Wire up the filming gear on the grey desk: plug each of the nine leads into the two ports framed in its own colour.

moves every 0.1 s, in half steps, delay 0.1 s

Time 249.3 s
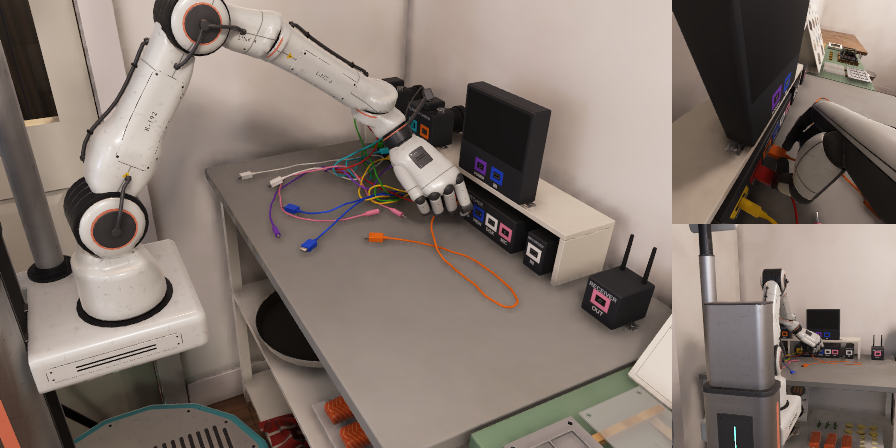C530 R561654527537590524546505411005t524548654i525584656m509564589r485562579l468559572e441546491

R504498500502496501500
R509496500502494501500
R511496500500494500500
R513496501500494500500
R514496502500494500500
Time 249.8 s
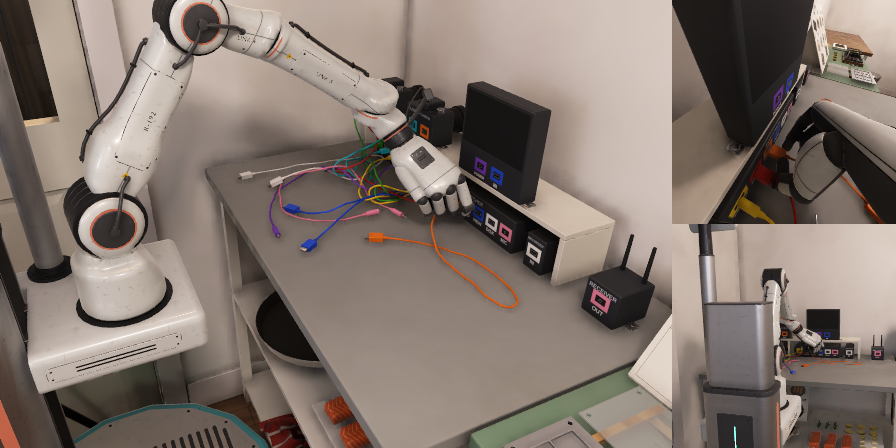C530 R562654527536590525549505413005t524548654i525584656m509564589r485562579l468559572e441545491

R514496502
hold
R511498505
hold
hold
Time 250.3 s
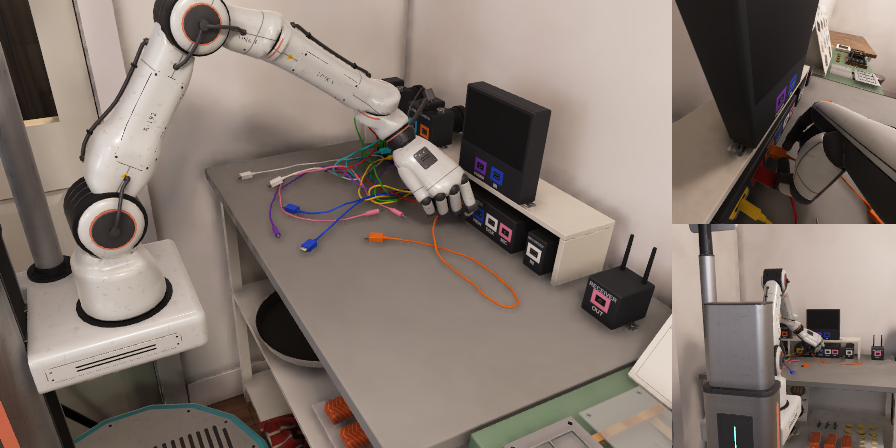C530 R563654527535590526551505414005t523548654i525585656m509564589r485562579l468559572e442546490

hold
hold
R504498500
R501498498
R499498497
R497498497
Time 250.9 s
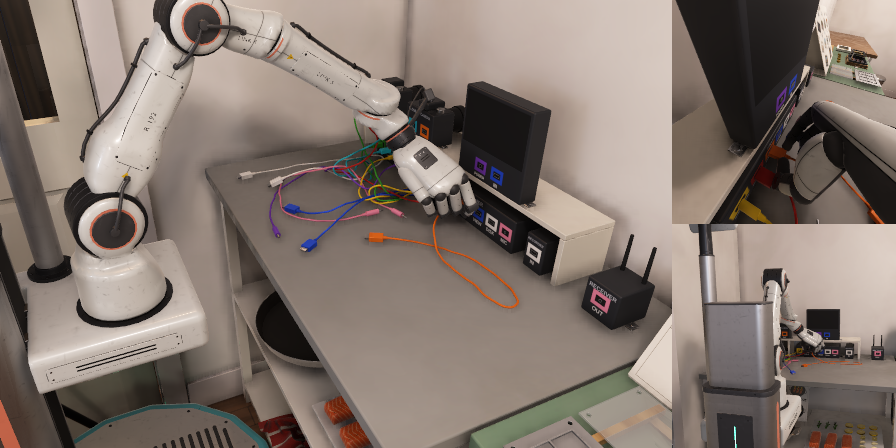C530 R563654527536590526551504414005t523548654i525584656m509564589r485562579l468559572e441545490

hold
hold
hold
hold
hold
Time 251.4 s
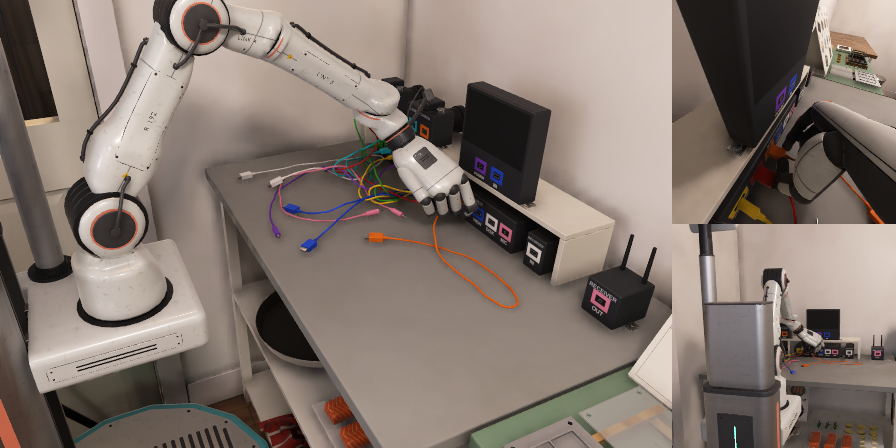C530 R563654526535590526551504414005t524548654i525584656m509564589r485562579l468559572e441545490

R500498500498504499500
R502496501496506498500
R503498503495508498500
R505498504495508498500
hold
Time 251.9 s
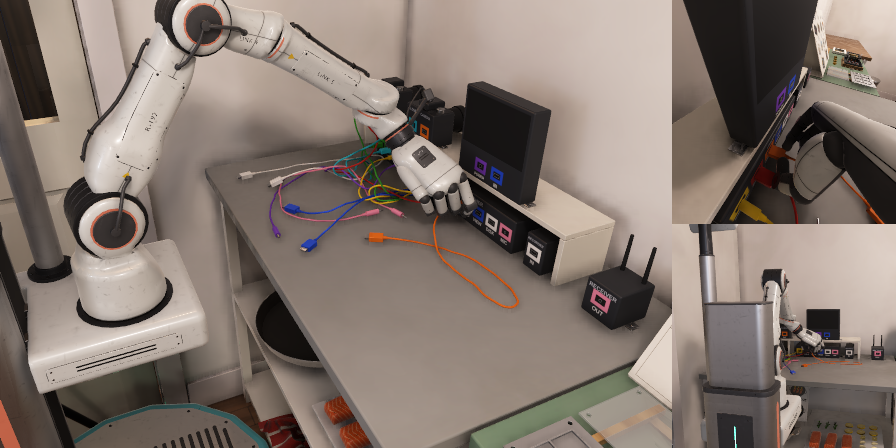C530 R563654526537590522549501413004t523548654i525584657m509564589r485562579l468559572e442546492

R506500505
hold
hold
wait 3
R503498503
R500498500t509529484
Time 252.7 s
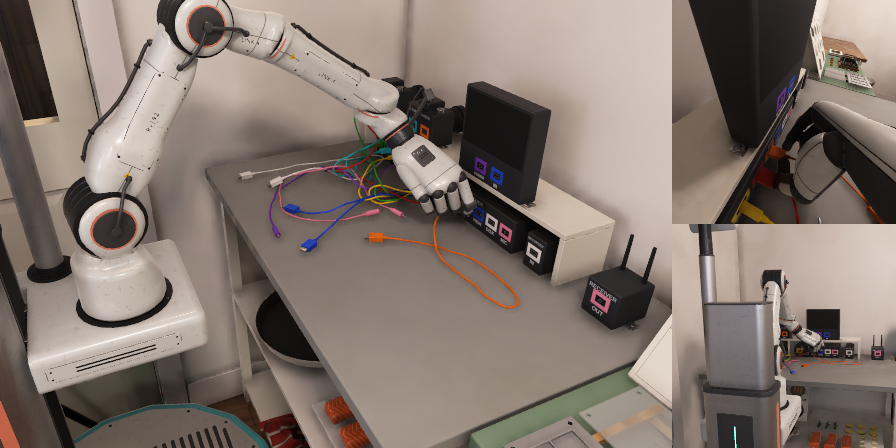C530 R563654526538590521547501412004t522549654i525585657m509564589r485562579l468559572e442547492

R498498499
R497498497
hold
R501498498
hold
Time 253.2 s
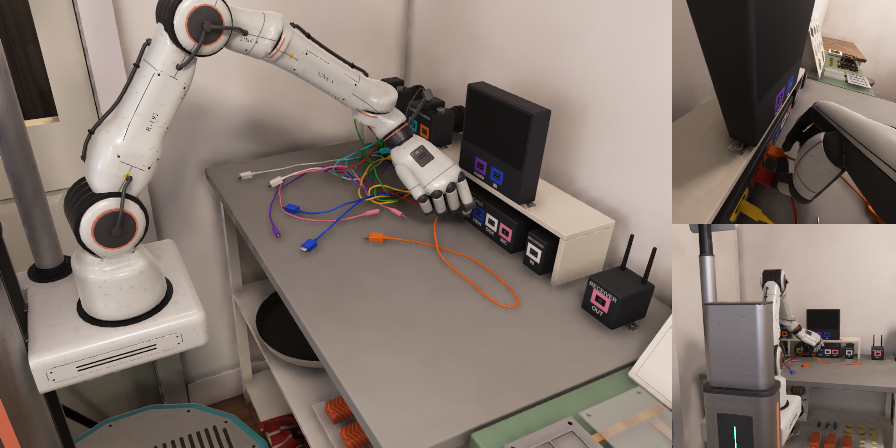C530 R562654526538590521547500412004t525548654i525584656m509564589r485562579l468559572e442546492

hold
Rt504515493i503486492
Rt500501500i500499500
Rt500499500i500501500
Rt500498500i500502500
Rt501498500i500502500
Rt501497500i500503500
Rt501494500i499506500m500498506r500498505l501498505
Rt501493501m500497510
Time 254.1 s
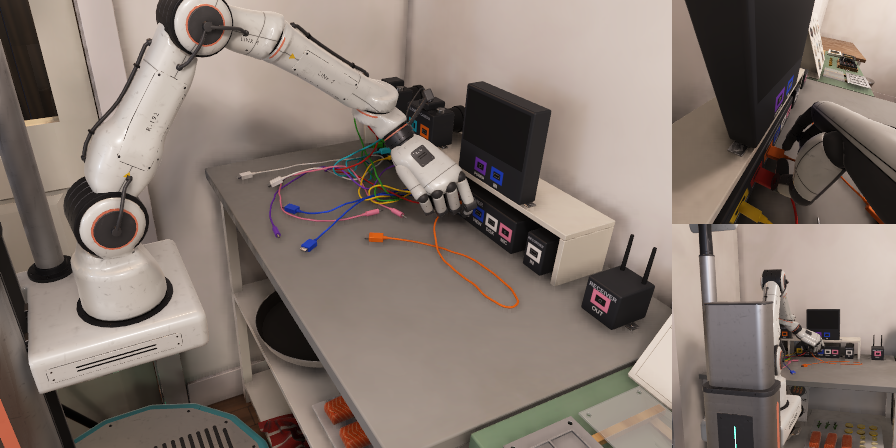C530 R563654526538590520547500412008t524546654i525587657m509564589r485562579l468559572e442546492

Rm500498512r501497510l501497508
Rt501494502m500500509r500499506l501499505
R496492500m500500506r500501505l501500504
R488478497499498502500m500500503r500500503l501500502
R477464492499490506500m500500503r500500503l501500502
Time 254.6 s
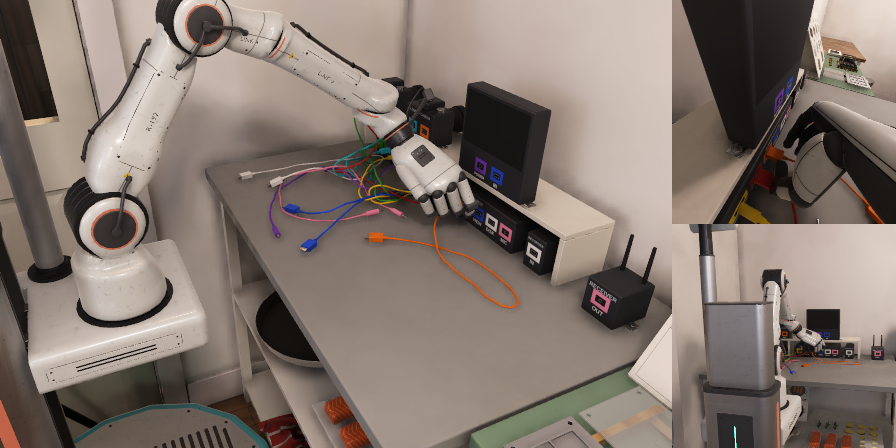C530 R562653526538590521547500412016t525540655i524592657m509562603r486559589l469556581e442546492

R467456485500482511500t499503500l500500502
R463458485500470515500t499504499r500499502l500500502
R462468487500458520500
R461476489502452521500l501499501
R461480493501450518500t500501500r500499501l501499501
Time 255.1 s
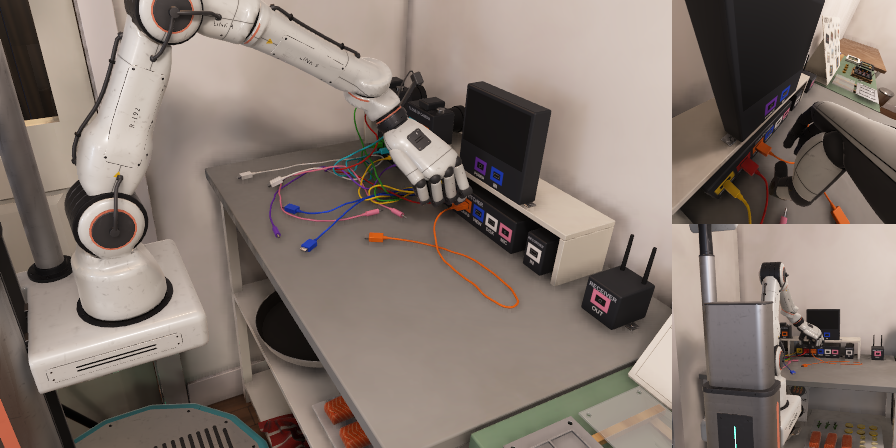C530 R553644524522594527565506424015t524541655i524592657m509561605r486558593l469556584e432539483

R460482497502448514500
R456484500503448512500
R456486500502450510500
R454488504502450510500
R454490505503450508500
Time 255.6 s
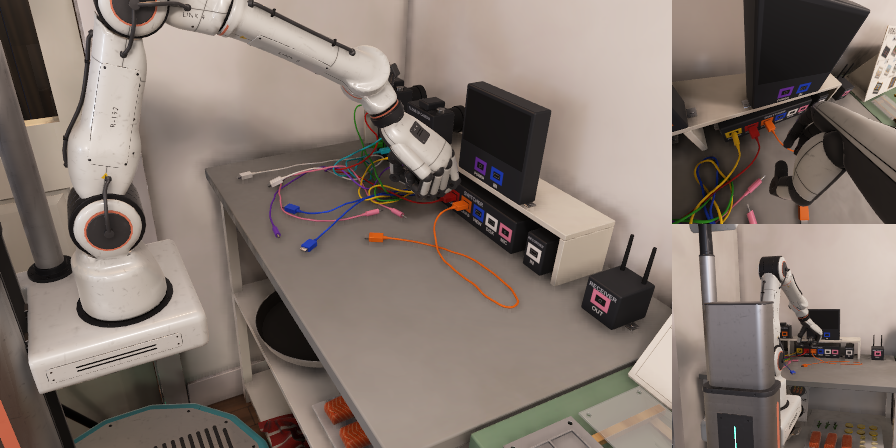C530 R541640524495595531591517462014t524542655i524592657m509562605r486557594l470555585e423535475

R451492506506450507500
R450494508506450505500
R448496509509450504500
R445498510509450504500
R440500510512448503500
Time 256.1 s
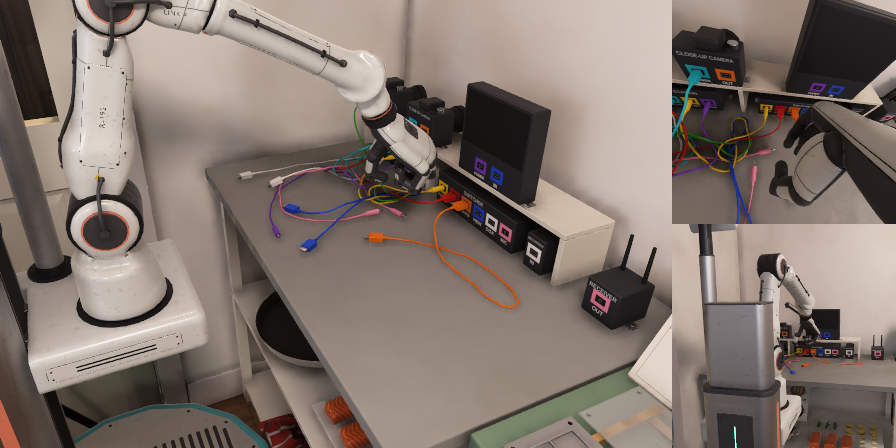C530 R527638526476593528597522508014t524542655i524592657m509562605r486557594l470555585e418533471

R438504511512448503500
R435506512514448502500
R433508512517450501500
R431510513518448499500
R429514512518450499500
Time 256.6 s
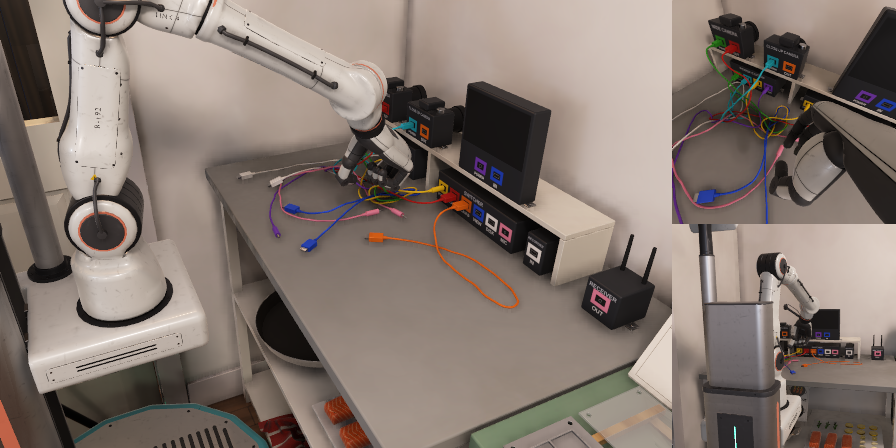C530 R509639529464590523581519555014t524542655i524592657m509562605r486557594l470555585e416533470

R424522514520450500500
R422528513522450501500
R423540515520454500500
R427550515517462501500
R443554514510476502500
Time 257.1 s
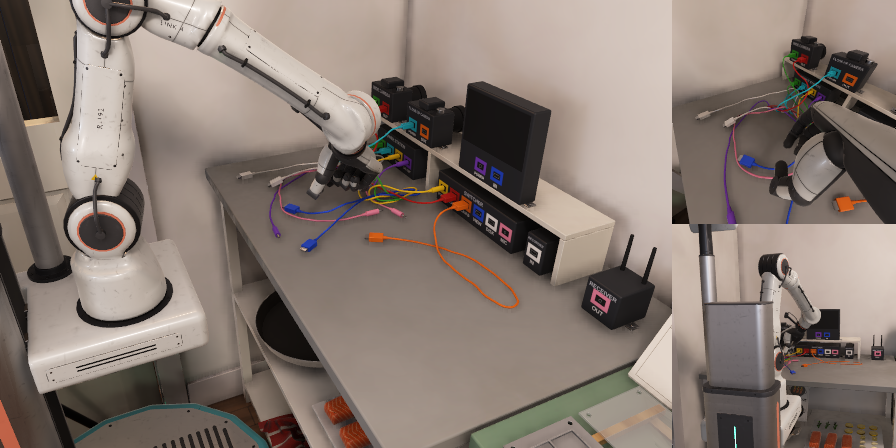C530 R489646533457588519548504588014t524542655i524592657m509562605r486557594l470555585e420534470

R465546510505490504500
R482528505
hold
R498500499500500500500
hold
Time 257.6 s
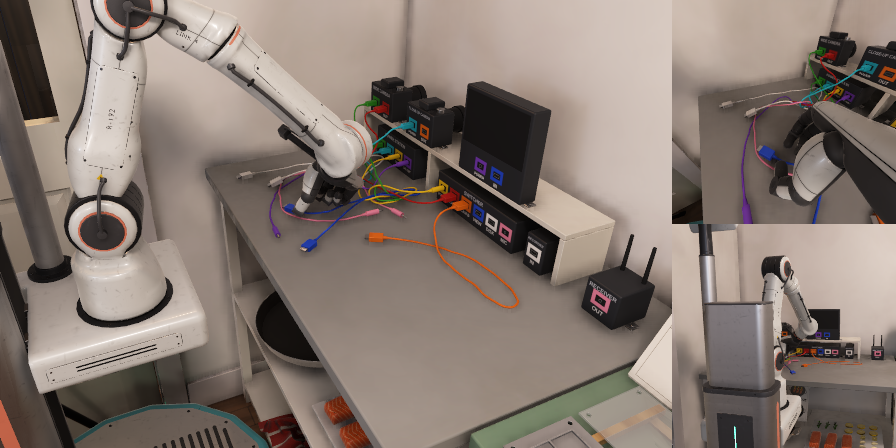C530 R480655535454587519538500593014t524542655i524592657m509562605r486557594l470555585e425535472

Rt500502500i500497500
R496506500500502500500t500508500i500495500
R492516503500506500500t500510500i501494500
R489522504500506500500t500503500i501494500
R492520503500504500500t500501500i501494500
R495520502
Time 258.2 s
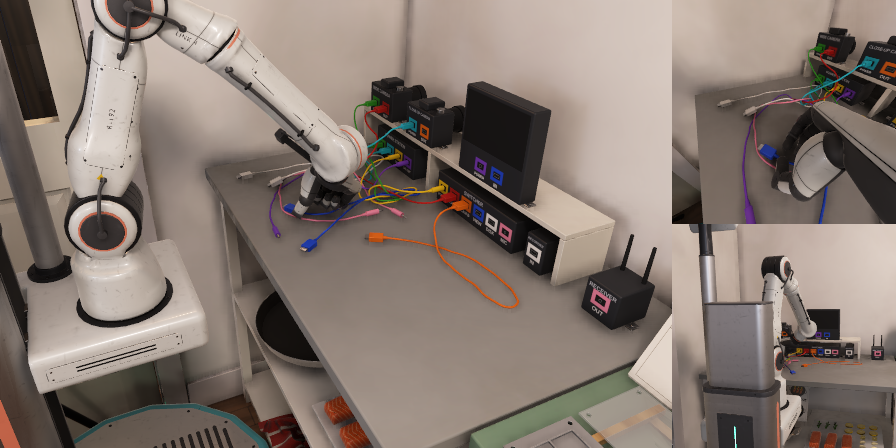C530 R479658536454587520540501592003t524550655i525586657m509562605r486557594l470555585e425535472

R497518501t500502500
R498510499t500500499i500497499
Rt500506497i501492496m500500497r500500497l500501498
R498502499t500503498i501495497m500500499r500500499l500501499
Rt501509497i502491496m500500496r500500496l501501497
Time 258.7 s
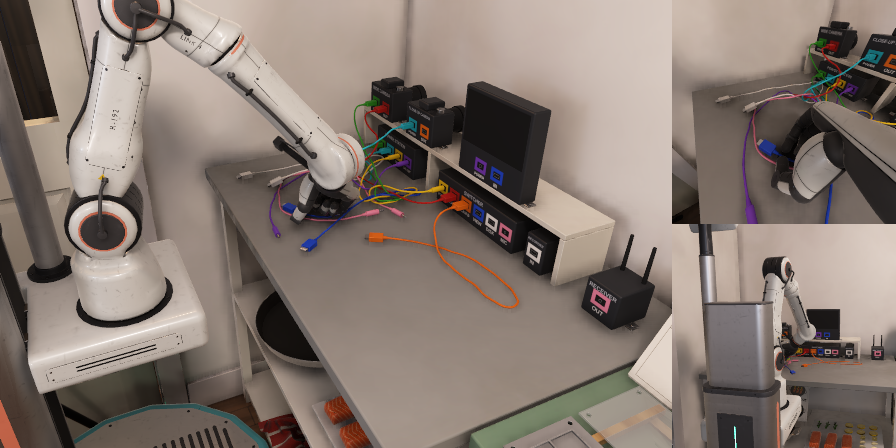C530 R479662536454587520541501591000t525550654i526580656m509561605r486557593l470555584e427536473

Rt499499502i499505502m500501502r500500502l501500501
Rt499492503i498511503
Rt499484504i497517503
R498500499t499482503i498514501
Rt499484502i499508500
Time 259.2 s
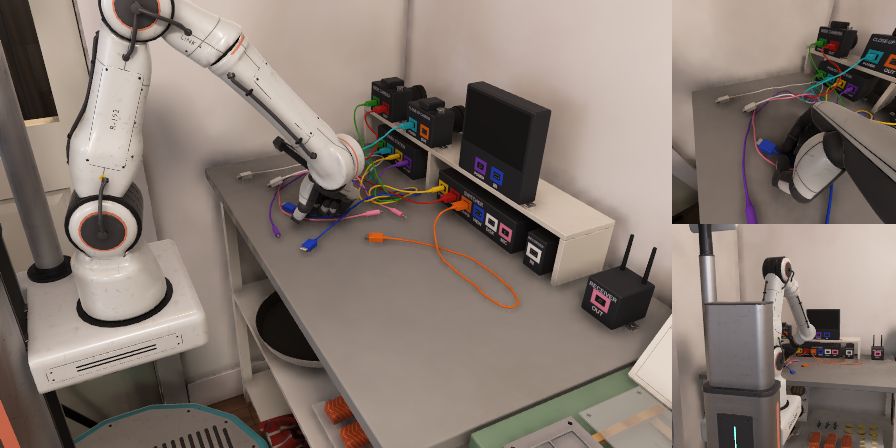C530 R479662537454587520541501591004t525549654i525586657m509562605r486557594l470556584e427536473

Rt499488500
Rt499491500
Rt498494501
Rt498497501
R496500500t498499501
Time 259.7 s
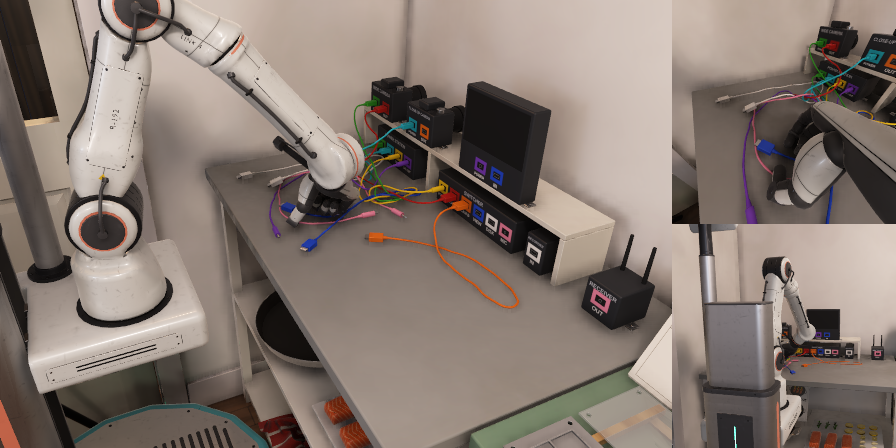C530 R479662537454587520541501591023t525534654i524594657m509562605r486557594l470556584e427536473

R488502503t498500501
R481502509t499501501
R480502511t500502502
R480504511t501503502
R486508507t501503502
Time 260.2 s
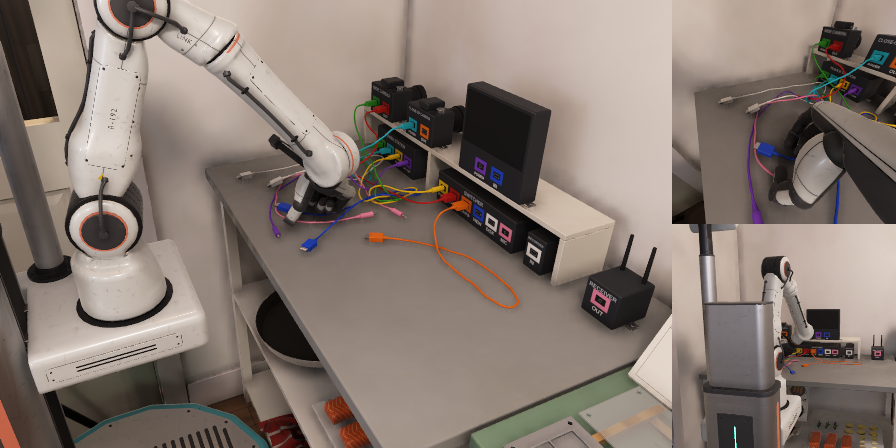C530 R476662538454587519541501591022t523534654i524594657m509562605r486557594l470556584e425535473

R489510504t501503501
Rt501503501
Rt501504501
hold
Rt501503501
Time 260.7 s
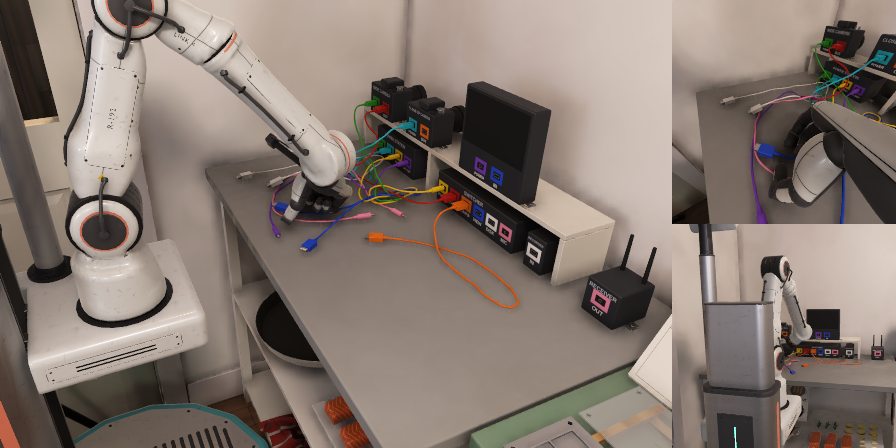C530 R475662539454587519541501591019t524538655i524594657m509562605r486557594l470556584e424535473

hold
hold
hold
R497496501t500501500
R492488503503498499500
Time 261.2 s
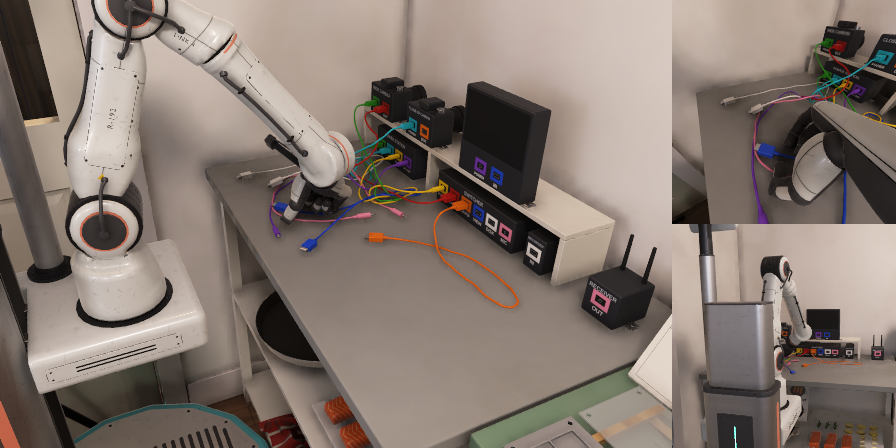C530 R474662539454587520541501591017t525540655i524594656m509562605r486557594l470556584e424535473

R473488512503486499500t499500500
R457496518500474500500t500498500
R468504512500480500500
R488508503t500499499
R499510497
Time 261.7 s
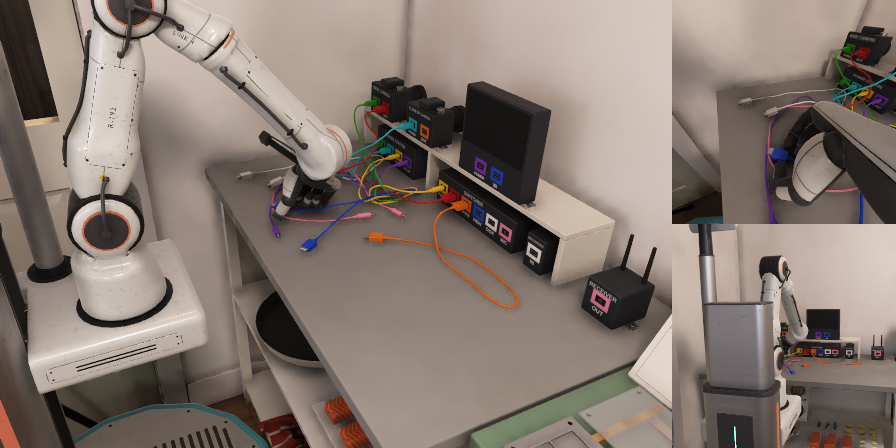C530 R468661542453587514529500596017t524539655i524594657m509562605r486557594l470556584e424535474

R501510498
hold
Rt498499501
Rt497499501
hold
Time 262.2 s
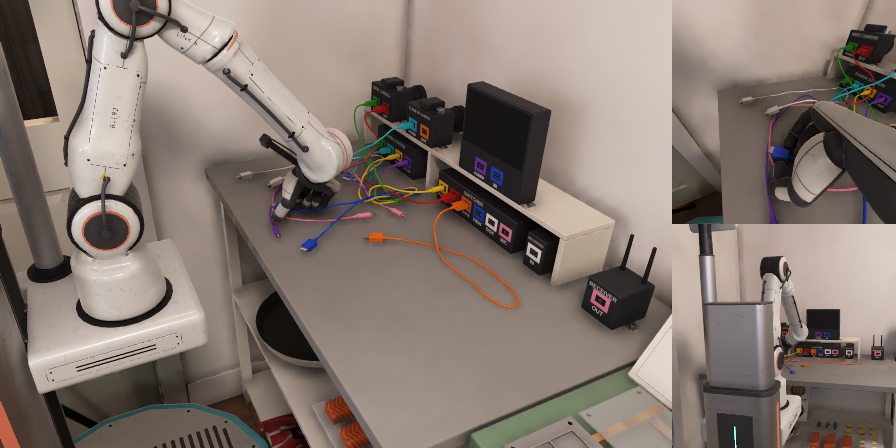C530 R468662542452587514528500596018t526539654i524594656m509562605r486557594l470556584e425535475

R498506499500498500500t498502501i500497500
R498504499500486500500t498505501i500495500
R498500499500476500500
R502504501502482501500t498499501i501495500
R502506501i501495500
R500506500i501495500
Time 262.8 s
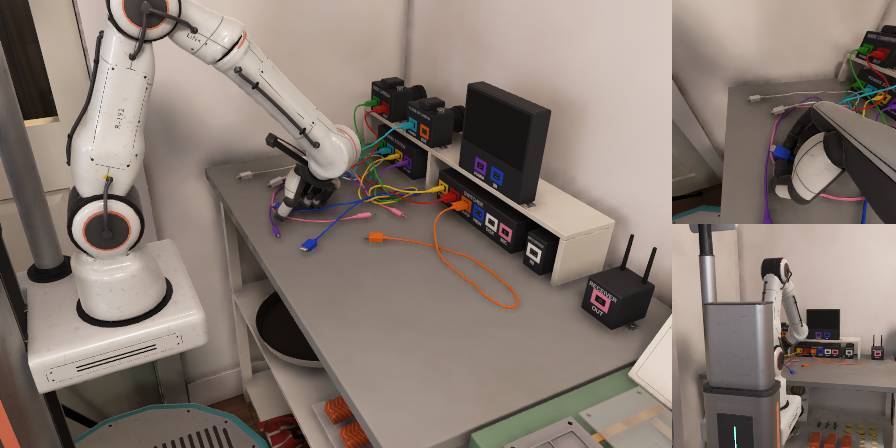C530 R467662542451587508517501599012t527542654i525589657m509562605r486557594l470556584e428537477

Ri500495500
Ri500495500
Ri500495500
Rt498503500i500498499
Rt498508499i501495497m500500497r500500497l500500498
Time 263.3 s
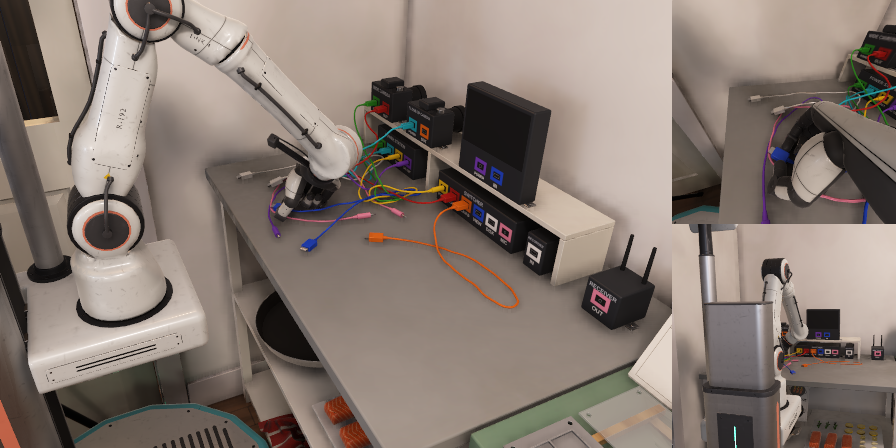C530 R467662542450586508517501599010t527541654i525582657m509562605r486557594l470556584e429537477

Rt499513497i502491495m500499495r500500496l500500496
R501502498t499514496i502489495r500500496l501500496
R500494500m500500495r500500496l501501496
R500484500t499513497m500500495r500500496l501501496
R498476499t500513496i502488494r500501496
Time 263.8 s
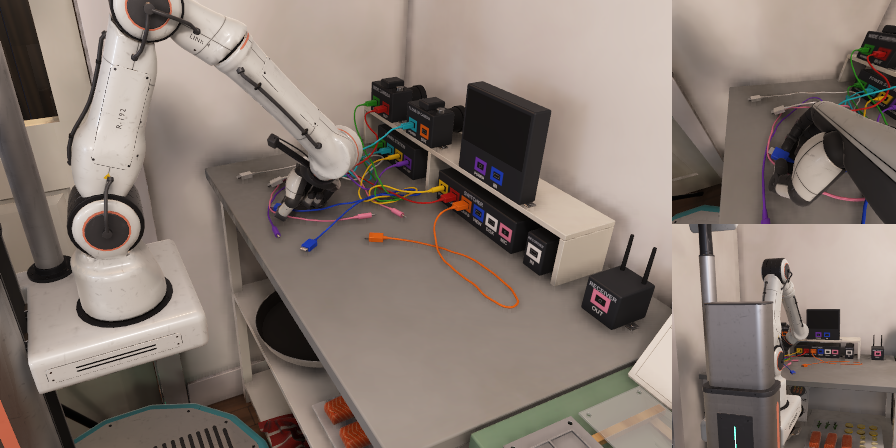C530 R467662542450586508517500599005t526544653i526581656m509562600r486557589l470556580e428537477

R499470497m500500496r500501496l500501497
R501464498m500500496r500501496l500501497
R501468498
R500482500m500501496r499501497l500501497
hold
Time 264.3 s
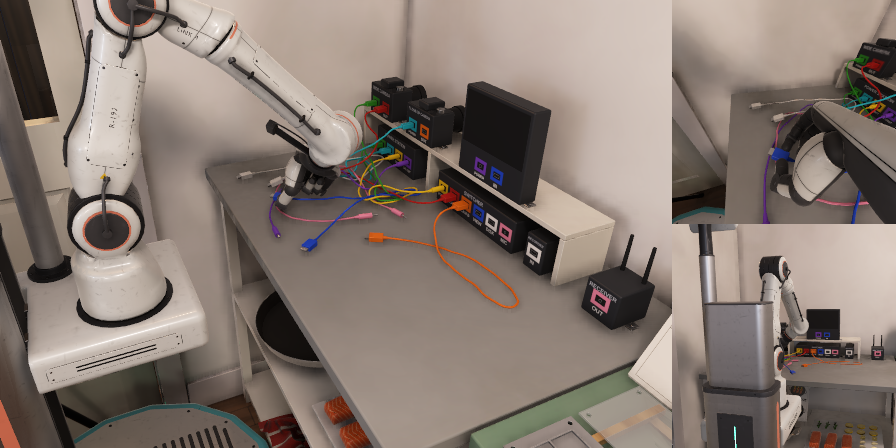C530 R468654542451587508517500599005t525545654i526582657m509562593r486558583l470558575e423535475

Rm500501497r499502498l500501498
hold
hold
Rm500501500r500502499
R499500497
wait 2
R501498498
hold
R501500498
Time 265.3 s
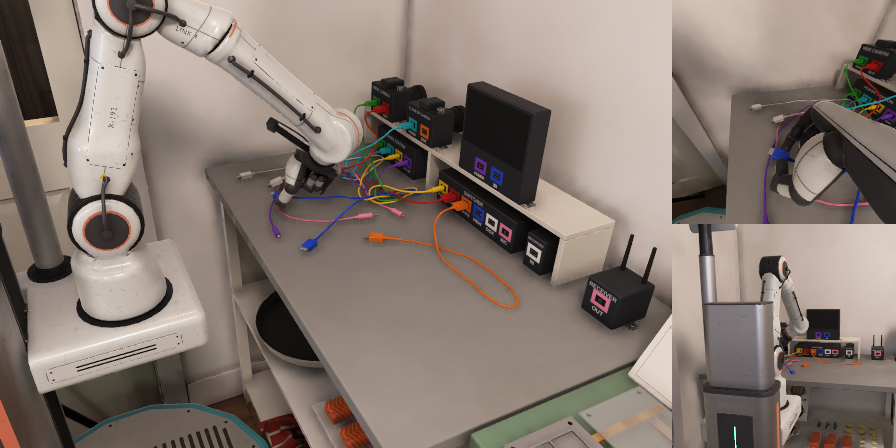C530 R468654542450586508517500599006t525545654i526582657m509564589r486561580l469559572e423535475

R498512499
R498522499
R498528499
R501528498
R501526498
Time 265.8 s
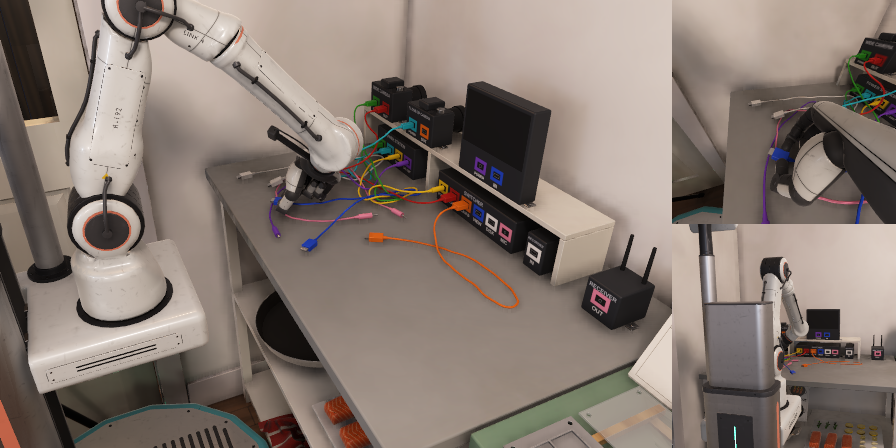C530 R468659542450586508516500599006t525545654i526582657m509564589r486561580l469559572e426536476

R498518499
R498510499
R499504497
hold
hold
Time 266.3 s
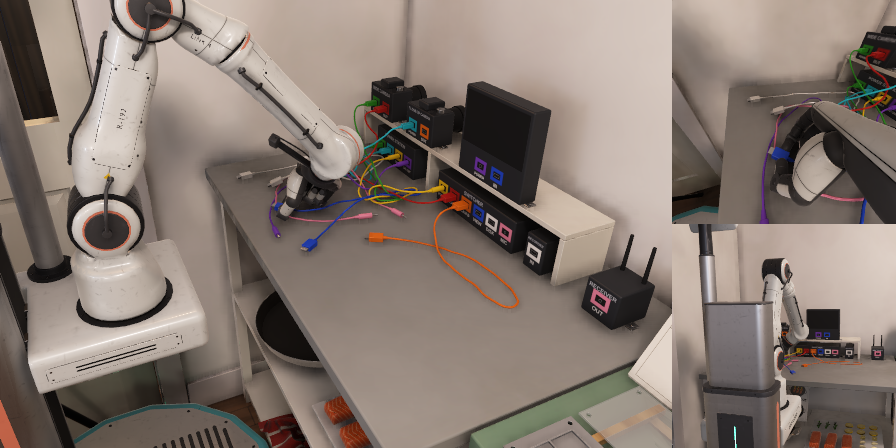C530 R468662542450586508517500599006t525545654i526582657m509564589r486561580l469559572e429537477

hold
Rt500511497i502490495m500500501r500500501l500500501
Rt500505499i501498497m500499507r500499502l501500504
Rt499498500i499507499m499501510r500498507l501499507
Rt499496501i499509500m499499513r500497511l501497507
Ri499509500m500499510l500498505
Rt498495502i499505500m500498506r500499506
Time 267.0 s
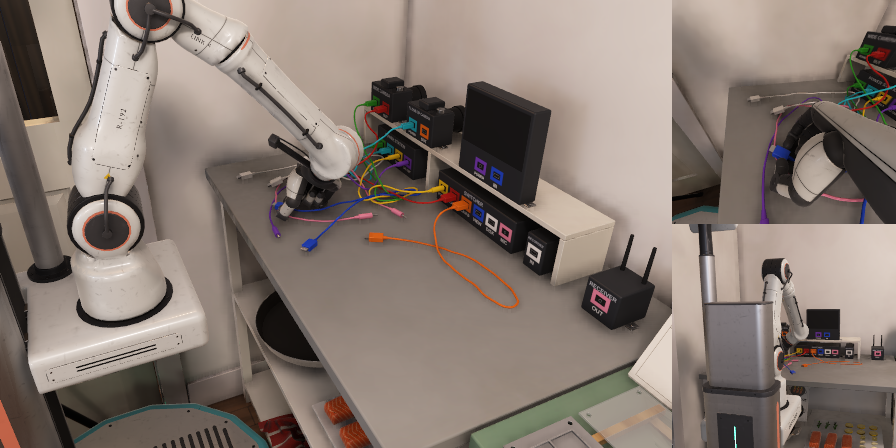C530 R468662542450586508517500599010t525545653i525590657m509563602r486558589l469557580e429537477

Rt498495502i499501500r500500503l500500502
Rt498495502i500499500l501500502
R500502496501496498500t498495503l501500502
R501502494501490498500t498495503l501500502
R501502492500488500500t498494503l500499502
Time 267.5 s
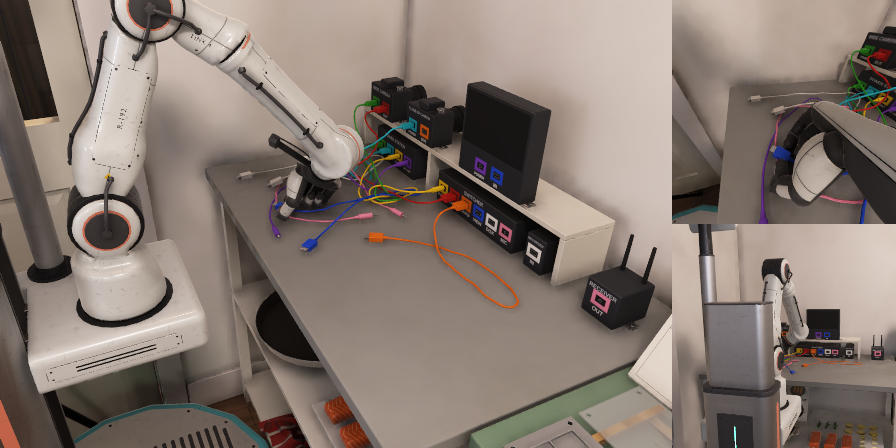C530 R468662542451587507515500599012t525543654i525592657m509562605r486558593l470557583e429537477

R504502491500488500500t497494503
R504504491500490500500
R501508494500494500500l501500500
Rt496495502
hold
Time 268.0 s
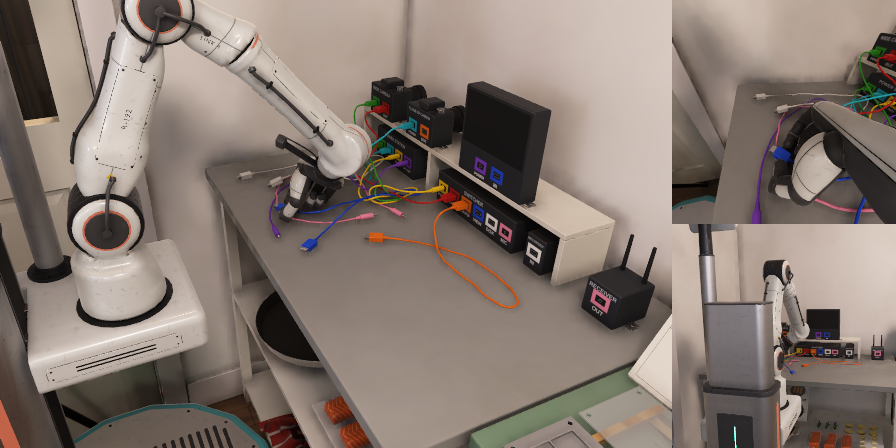C530 R469662541450587503507500600013t526542654i525592657m509562605r486558593l470556584e432538478

Rt495494503
Rt494494503
hold
R503506493t497502501i500495500
R511504485t498503501
R513504486t498503501i500495500
R508506493t498501501i501495500
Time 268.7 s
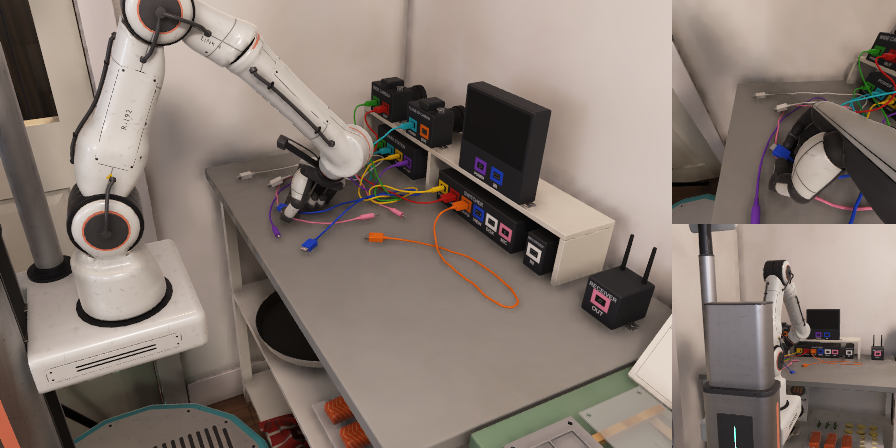C530 R470662539450587503507501600007t527546654i525588657m509561605r486558593l470556584e432538478

Rt497496501i500499500
Rt497501499i501495498m500500498r500500498l500500499
R500502496t498507497i502490496m500500495r500500496l500500496
R500492496t498510497i502488495r500500496l501501496
R501482498t498510497i502489495m500500495r500500496l501501496
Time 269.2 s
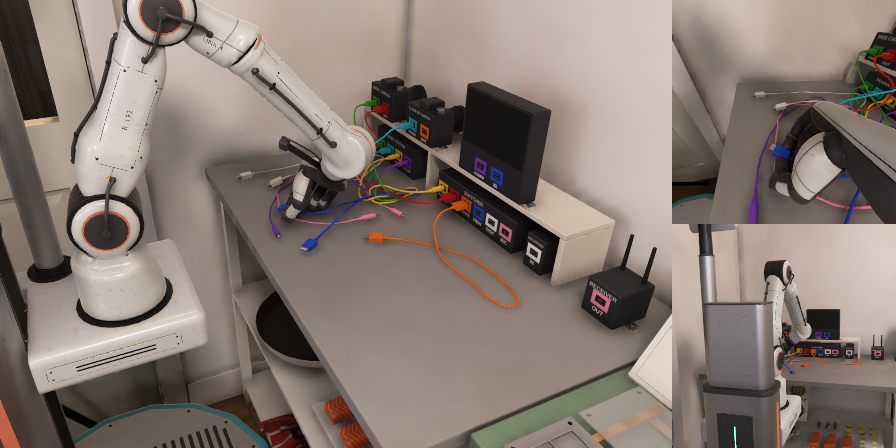C530 R470662539450587503507500600004t527547653i526585656m509561602r486557591l470556582e433539478

R500474500i502489495m500500496r500500496l501501497
R498468499t501507498i501492497m500500496r500500496l501501497
R498464499t500504499i500495498m500500496r500501496l500501497
R498470499m500500496r500501496l500501497
Rm500500496r499501496l500501497
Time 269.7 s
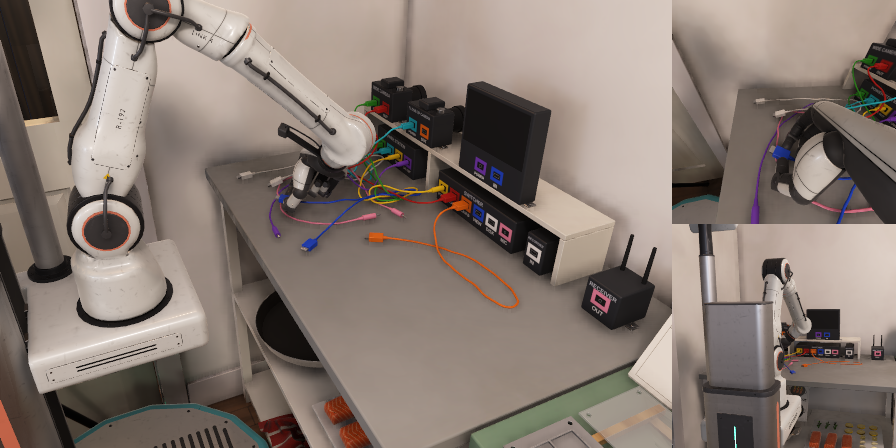C530 R471655539451587503507500600004t524547654i525585656m509562595r486558585l470558577e429537476

Rt501505498m500501496r499501496l500501497
Rm500501497l500501497
Rt501504499m500502497r500502498
R487498499500498500500
R469498501500496500500
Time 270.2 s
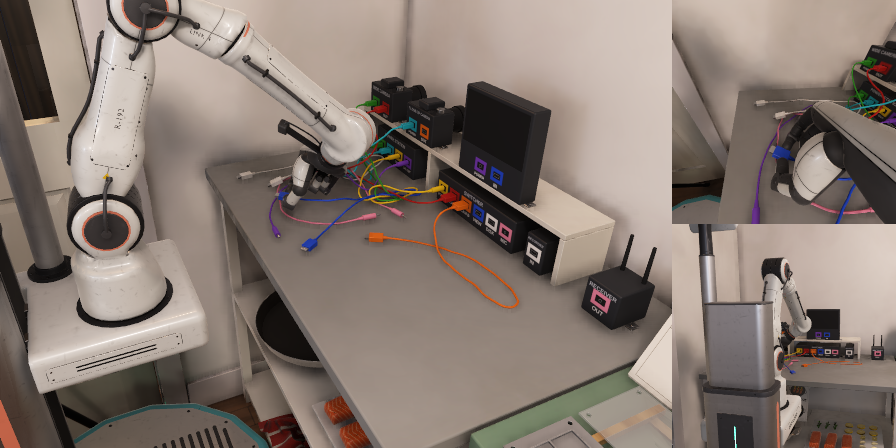C530 R470654539450587503506500600006t524547654i525585656m509563590r486560580l469559572e428537476

R446502504501492498500r499502499
R429504507502484496500
R426510508501478494500
R438518507501476494500t500505498
R454524505502480496500t500507497i501493497
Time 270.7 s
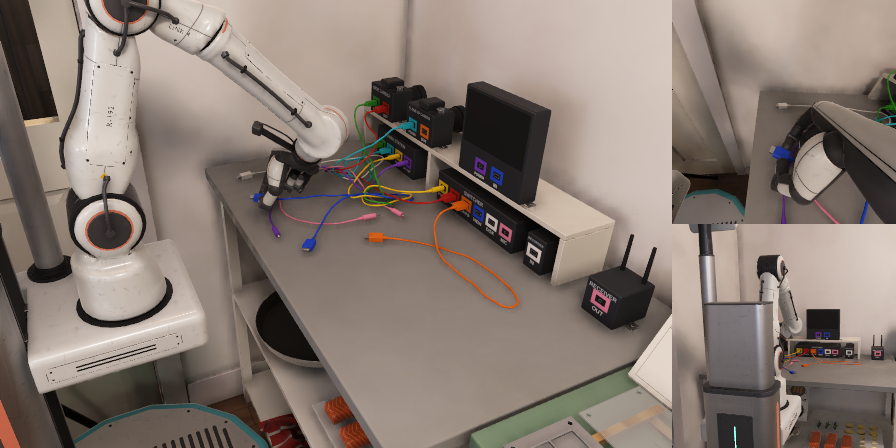C530 R454656540454589496493500600006t524547654i525585656m509564589r485561579l469559572e421534475

R472526503501488498500t500505498i501495498
R485526500500494500500
R494522499t501504499
R498514499
R499504497
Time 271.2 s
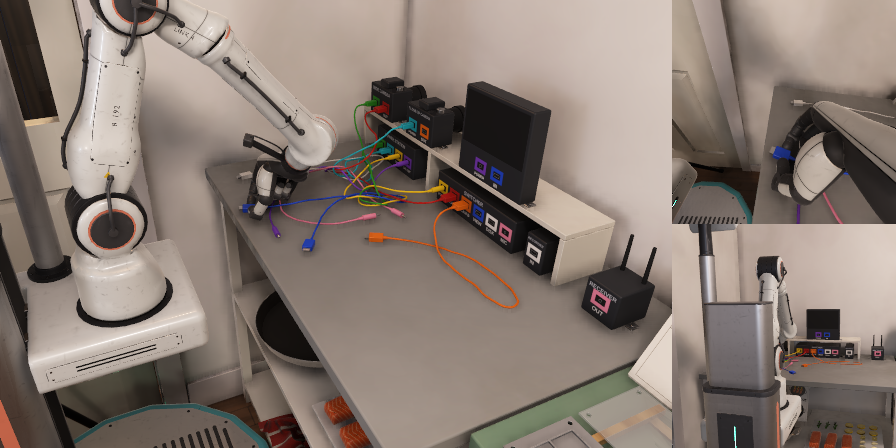C530 R449662541455589493484500599006t524547654i525585656m509564589r485561579l469559572e422535478

Rt501505499
Rt501506498i501493497
Rt501507498
Rt501503499i501496498
Rt500499500i501500500
Ri500501500
Rt500498500i500502500
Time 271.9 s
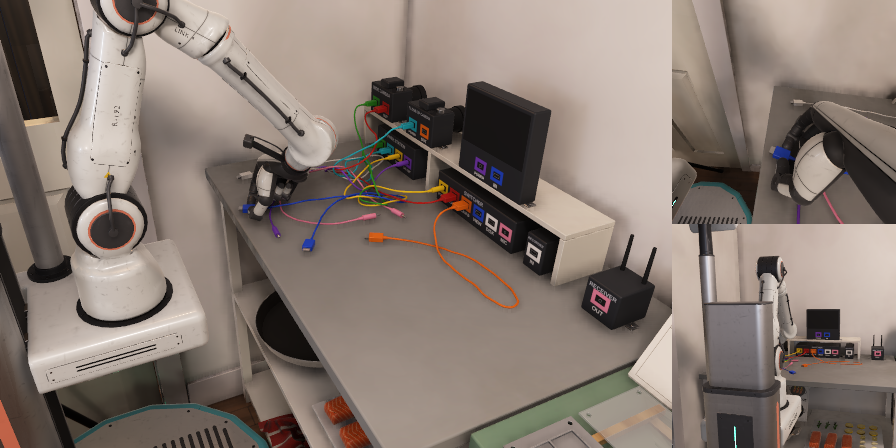C530 R449662541455589493484500599006t524546653i526585656m509564589r485561579l469559572e422535478

Rt500497500i499503500
Rt500496500i499504500
Rt500495501i499505501
hold
Rt499496501i499504501r501500500l499500500
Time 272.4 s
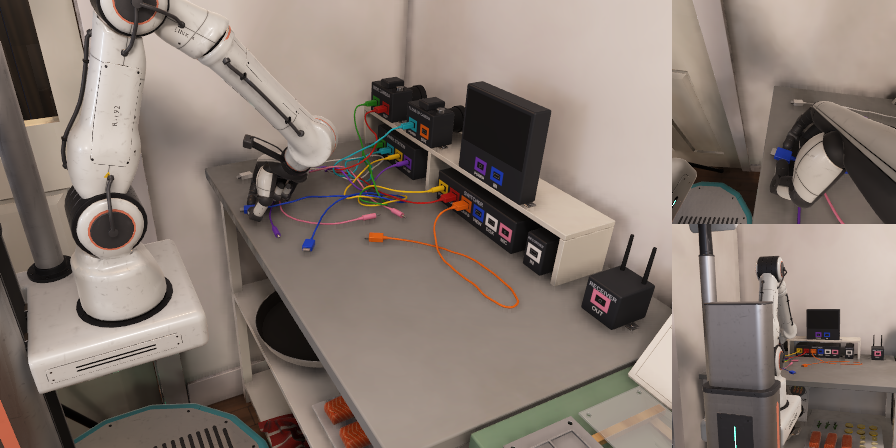C530 R449662541455589493484500599012t524542653i525589656m509564589r485561579l469559572e422535478

hold
R501494498
R501482498
R512472499499496502500t500501500m500499503r500499502l500500502
R526466501499490506500t501502500m500499508r499499502l502497507
R537472501499488508500m500499508r499497509l501498505
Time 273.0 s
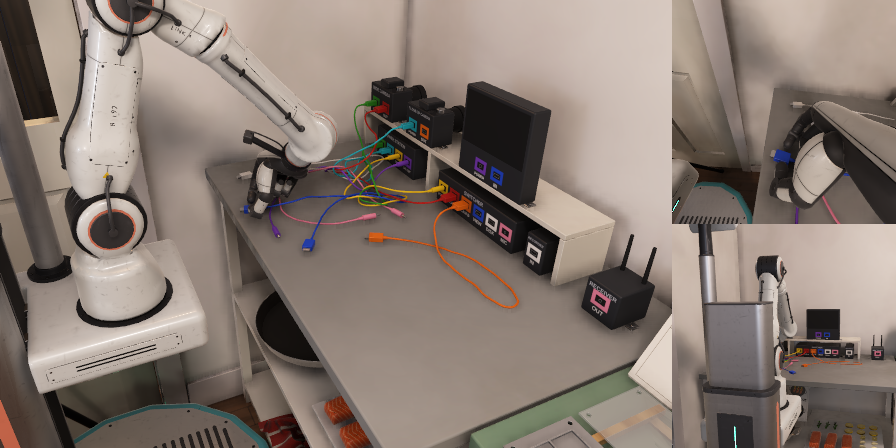C530 R450659541455589492483500599017t523539654i524592657m509564590r486561580l468559572e421535477

R541484501497490507500t501502501i500499500m500500509r499498505l502498507
R531494499498494504500t500501501m500500508r500496506l501500504
R513498499m500499507r501498505l500501504
R501498498500498500500l500500502
Rm500500502r500500503l501500502
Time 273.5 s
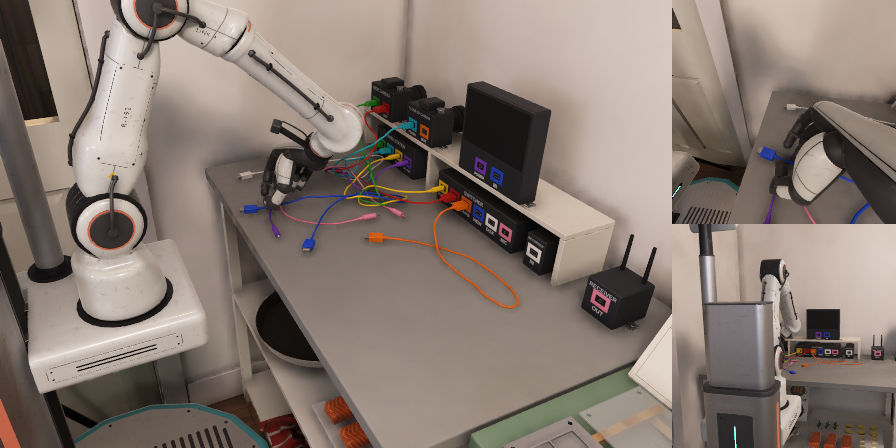C530 R458655541452587488476500597013t524542655i524592657m509562603r486556589l469557581e429537480

Rr499501503l501498503
R489504500500496500500l501499501
R474514499500490500500l500499501
R468520499500490500500
R475520497500492500500
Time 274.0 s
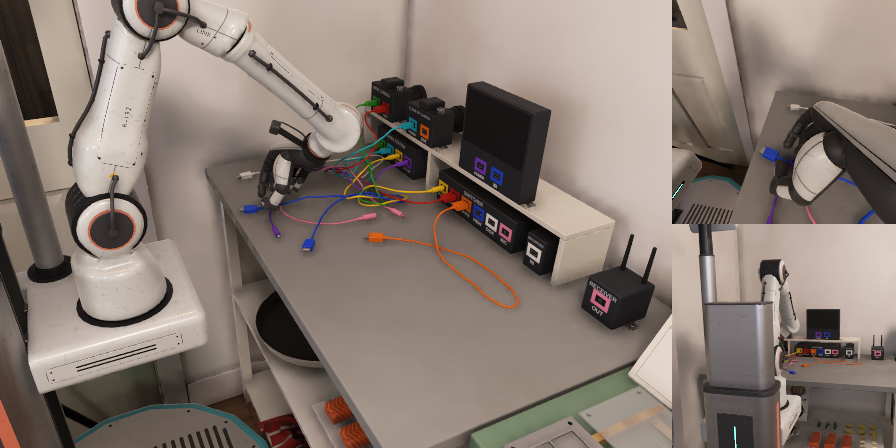C530 R455657541452587486472500596013t524542655i524592657m509562605r486557594l470556584e429538481

R484518497
R490516498
R494514499
R498512499
R501506498
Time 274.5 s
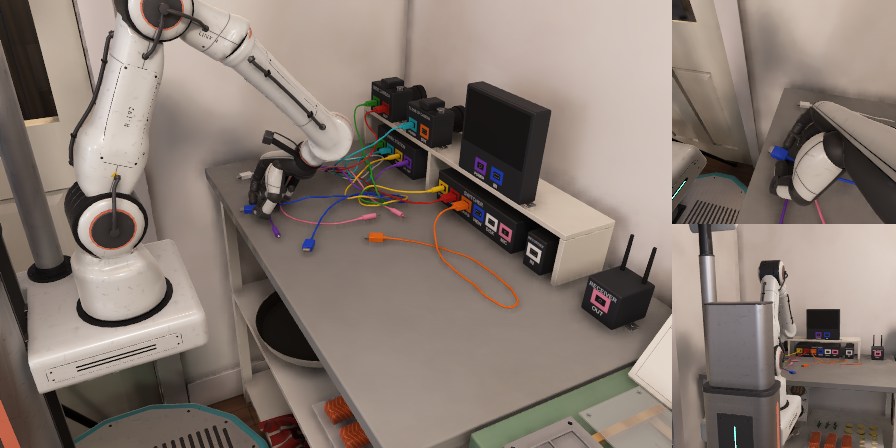C530 R451662541453587484468500595013t524542655i524592657m509562605r486557594l469555584e430538483

R501504498
hold
hold
R505502498t499499500i500501501
R511500500
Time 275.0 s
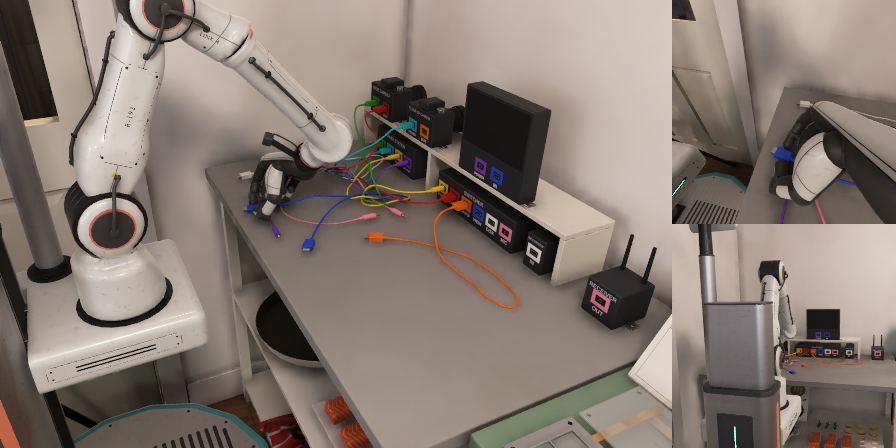C530 R451662541453587484469500595013t525542654i525591656m509562605r486557594l469555584e430538483

R509502500
R503504499i499501501
hold
Rt499500501
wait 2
Rt499505500i500496500
